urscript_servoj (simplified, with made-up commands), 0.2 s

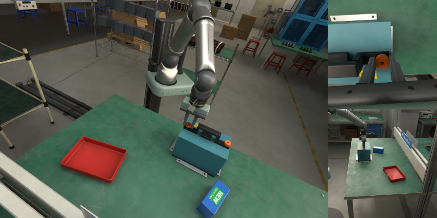R joints 3 28 -12 99 7 54 28, 550 -113 177, 0 0 -100, -72 -70 0, 25. Torso joints 511. Base. Camera 949 -491 662, -67 39 -63, 37 91 17
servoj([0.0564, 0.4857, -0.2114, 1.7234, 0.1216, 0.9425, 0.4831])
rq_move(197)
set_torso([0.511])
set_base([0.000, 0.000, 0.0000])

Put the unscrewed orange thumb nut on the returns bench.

servoj([0.1364, 0.4845, -0.1103, 1.7192, 0.0659, 0.9395, 0.0814])
rq_move(255)
